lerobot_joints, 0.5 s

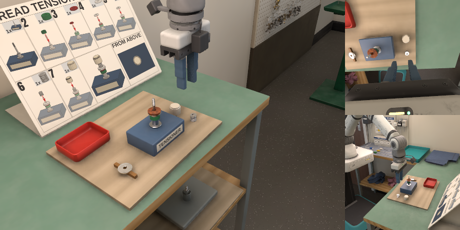R joints 8 45 77 0 58 -21, 695 -89 127, 0 0 -100, 22 -98 0, 28. Torso joints 490. Camera 235 309 457, 65 -50 -57, -63 -78 -4
{"j1.pos": 7.9, "j2.pos": 45.0, "j3.pos": 77.4, "j4.pos": -0.1, "j5.pos": 57.9, "j6.pos": -20.6, "grip.pos": 25, "t1.pos": 490.0}

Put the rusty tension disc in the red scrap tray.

{"j1.pos": 0.5, "j2.pos": 43.9, "j3.pos": 77.1, "j4.pos": 0.0, "j5.pos": 59.3, "j6.pos": -13.2, "grip.pos": 37, "t1.pos": 490.0}
